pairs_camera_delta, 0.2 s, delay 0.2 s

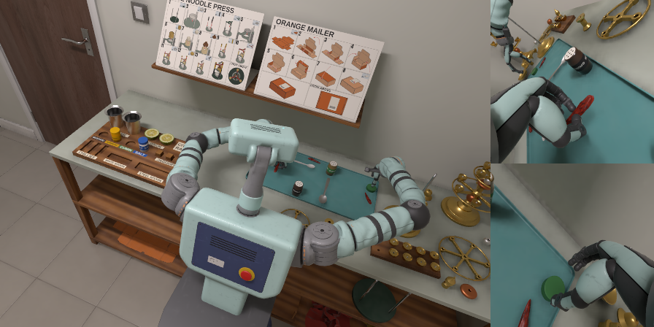R 570 72 1415, -10 71 70, 36 -63 69, 53, tips 12 7 104, 18 72 106, 3 72 105. L 145 18 1430, -9 70 71, -91 -35 24, 2, tips 15 -27 90, 15 -47 92, 5 -37 55. Base. Camera 1056, 9 -71 -70

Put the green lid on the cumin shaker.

R: position x=+8 y=+5 z=+3 rotation rx=+0.4 ry=-0.2 rz=-0.5 grip=+1 thumb thumb_x=+0 thumb_y=+0 thumb_z=+0 middle middle_x=+0 middle_y=+0 middle_z=+0 | L: position x=-71 y=-34 z=-33 rotation rx=-0.1 ry=-1.9 rz=-1.8 grip=-2 thumb thumb_x=+0 thumb_y=-4 thumb_z=-2 index index_x=+1 index_y=+3 index_z=-2 middle middle_x=+0 middle_y=+1 middle_z=+1 | base forward=+0 left=+0 turn_left=+0.0
